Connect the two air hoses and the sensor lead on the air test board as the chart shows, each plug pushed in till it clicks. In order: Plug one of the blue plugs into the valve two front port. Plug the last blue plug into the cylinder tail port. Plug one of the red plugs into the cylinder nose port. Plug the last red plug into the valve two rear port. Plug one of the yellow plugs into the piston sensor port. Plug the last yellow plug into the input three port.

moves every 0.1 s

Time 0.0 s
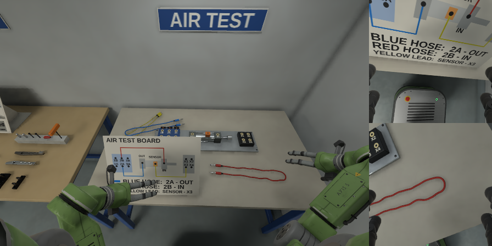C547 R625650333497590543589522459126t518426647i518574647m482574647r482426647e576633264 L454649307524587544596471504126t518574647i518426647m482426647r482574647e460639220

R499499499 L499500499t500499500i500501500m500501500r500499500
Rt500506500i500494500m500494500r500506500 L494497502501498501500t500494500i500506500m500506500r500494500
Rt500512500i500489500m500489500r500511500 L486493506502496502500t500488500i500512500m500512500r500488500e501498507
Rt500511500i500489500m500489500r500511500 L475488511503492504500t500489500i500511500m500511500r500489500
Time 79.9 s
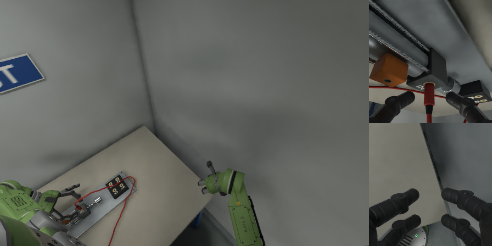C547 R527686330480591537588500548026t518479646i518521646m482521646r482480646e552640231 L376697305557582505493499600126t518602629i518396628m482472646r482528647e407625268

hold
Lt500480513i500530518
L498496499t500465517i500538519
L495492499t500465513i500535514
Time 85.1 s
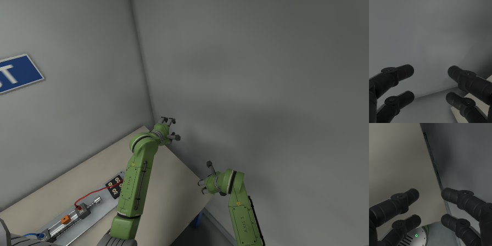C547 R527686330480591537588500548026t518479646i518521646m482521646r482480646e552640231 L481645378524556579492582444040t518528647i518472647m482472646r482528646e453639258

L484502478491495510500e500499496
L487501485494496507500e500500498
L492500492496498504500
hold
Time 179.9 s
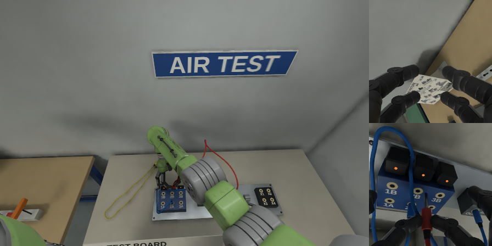C547 R487687330524587457590497543110t518428646i518554651m482506645r482483647e513604298 L323592302452565560540576449026t518521646i518479647m482479647r482521647e412601252

R500503499
R500501498
R499500497500500499500
R497499495
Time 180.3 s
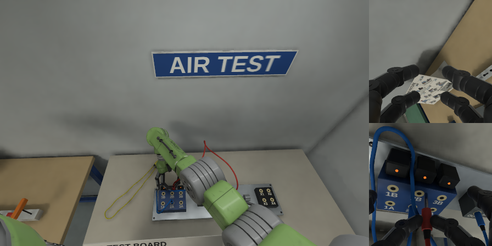C547 R486689329524587457590496543110t518428646i518554651m482506645r482483647e512604298 L323592302452565560540576449026t518521646i518479647m482479647r482521647e412601252

R496499495
R497500494
R498499496
R499499496
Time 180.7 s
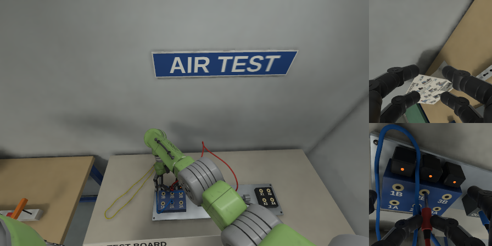C547 R484689328524587457590496543110t518428646i518554651m482506645r482483647e511604297 L323592302453565560540576449026t518521646i518479647m482479647r482521647e412601252

Re503513494
hold
hold
R501501498
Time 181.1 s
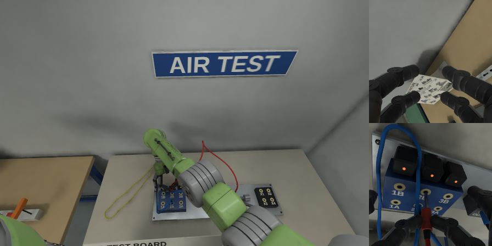C547 R484689328524587457590496543110t518428646i518554651m482506645r482483647e511606296 L323592302452565560540576449026t518521646i518479647m482479647r482521647e412601252

R501502498
R501503499
R501503499
R501504499
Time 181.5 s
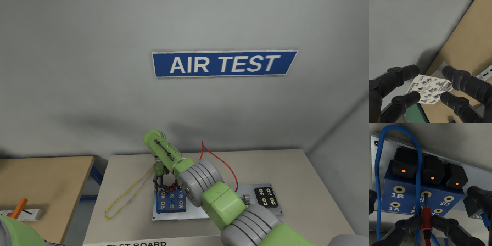C547 R484690328524587457590496543110t518428646i518554651m482506645r482483647e511606297 L323592302453565560540576449026t518521646i518479647m482479647r482521647e412601252

R502503499
Re502507497
hold
hold
